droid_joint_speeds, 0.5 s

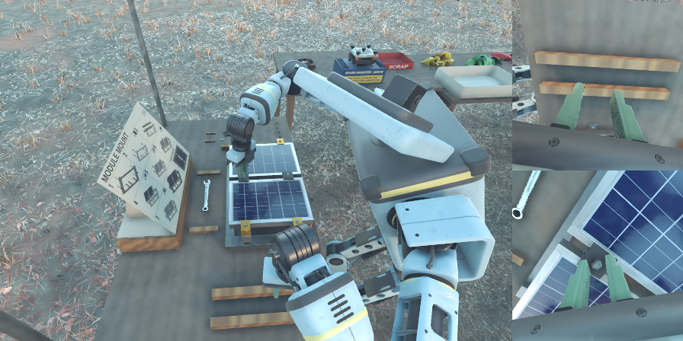R joints 135 27 -108 94 105 -79 92, 533 -124 940, 0 0 -100, -49 -87 0, 21. L joints 98 73 -51 132 99 -108 -31, 365 331 988, 1 0 -100, 100 1 1, 34. Torso joints 386. Base. Camera 405 607 1643, 8 -72 -69, -99 -10 0

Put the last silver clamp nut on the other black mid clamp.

[0.05, 0.36, -0.08, -0.08, -0.17, 0.02, -0.70, 0.75, 0.00, 0.00, 0.00, 0.00, 0.00, 0.00, 0.00, 0.69, -0.001, 0.000, 0.000, 0.000]
